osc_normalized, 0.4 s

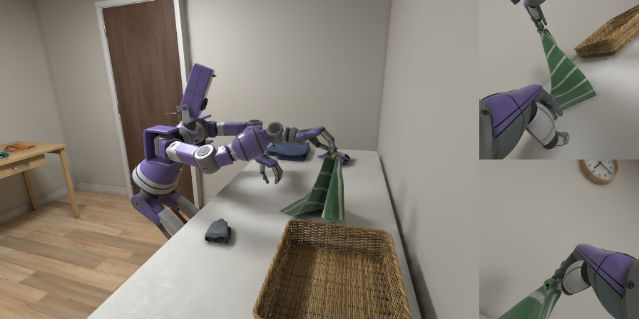R 848 -227 1087, 73 -5 -68, 68 -4 73, 0, tips 16 44 124, 23 55 127, 6 44 122, -13 47 121. L 571 -55 869, 20 -5 -98, -95 21 -21, 33, tips 14 -23 124, 21 -71 126, 4 -71 125, -13 -72 122. Base. Camera 892 -1329 1393, -34 89 -30, 94 34 -5

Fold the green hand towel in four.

[-0.004, 0.143, 0.002, 0.000, 0.000, 0.000, 1.00, 0.000, 0.000, 0.000, 0.000, 0.000, 0.000, 0.000, 0.000, 0.000, 0.000, 0.000, 0.000, 0.002, 0.002, -0.002, 0.000, 0.000, 0.000, 0.30, 0.000, 0.000, 0.000, 0.000, 0.000, 0.000, 0.000, 0.000, 0.000, 0.000, 0.000, 0.000, 0.011, -0.127, -0.003]
